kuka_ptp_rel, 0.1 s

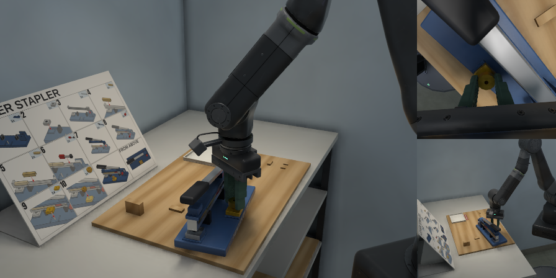R joints -50 38 103 0 38 -54, 375 276 901, 0 0 -100, 97 25 0, 25. Torso joints 489. Base. Camera -324 558 1349, 88 -28 -38, -31 -95 -1

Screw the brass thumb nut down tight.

PTP_REL {A1 -0.01, A2 0.00, A3 0.02, A4 0.00, A5 -0.01, A6 12.09}
GRIP(15.1)
